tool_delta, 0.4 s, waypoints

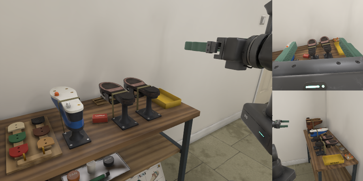R 188 73 502, -49 7 87, 87 11 48, 110. Base. Camera 452, 0 37 93, 100 -1 0

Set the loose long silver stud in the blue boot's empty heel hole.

R500500500500500500500 B561591358
